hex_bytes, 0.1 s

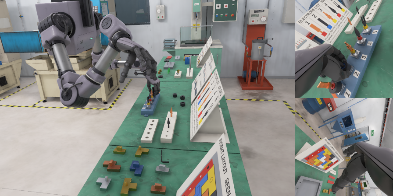R -46 223 728, -9 82 -57, 89 -19 -41, 96, tips 15 -12 123, 26 105 124, 5 106 125, -16 106 122, -40 102 103. L 6 602 1572, 0 100 1, -71 -1 70, 25, tips 16 -29 124, 23 -70 125, 5 -69 125, -11 -40 63, -27 -38 58. Base. Camera 666, -2 38 93, 100 6 0

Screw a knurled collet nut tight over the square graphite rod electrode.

8008008008008008000008008008008008008008008008008008008008008008007FA8018037FD7FEA7BE4B7F47FA8077FF80F80A80081280B800800800800800800800800800
